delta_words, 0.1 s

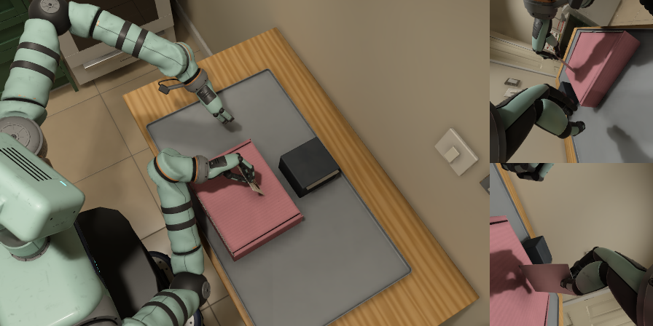R 20 1038 433, 62 75 -21, 75 -49 45, 0, tips 13 33 104, 17 40 105, 3 42 105. L -43 1065 627, 37 92 16, -57 9 81, 22, tips 13 -22 104, 17 -57 105, 4 -57 105. Base. Camera 1192, 1 91 41, 100 -1 0

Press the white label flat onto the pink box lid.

R left 5 down 15 near 5 tipaway 1 cw 1 tipright 1t504514494i499491496m500497499 L right 0 close 6t500495499i500504499m500503499 B500500500
